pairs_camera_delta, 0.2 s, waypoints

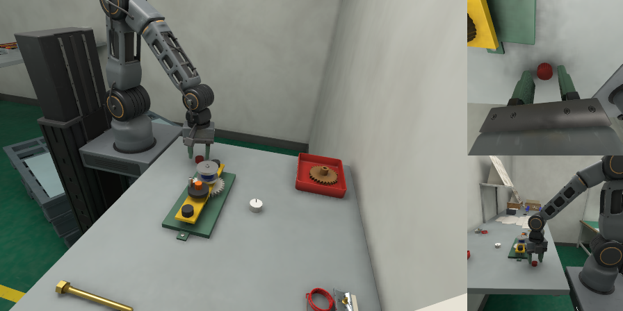R -113 -8 849, -6 85 53, -100 -3 -6, 42. Base. Camera 482, 5 -85 -53

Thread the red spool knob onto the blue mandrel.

position x=+0 y=+1 z=+0 rotation rx=+0.0 ry=+0.0 rz=+0.0 | base forward=+0 left=+0 turn_left=+0.0
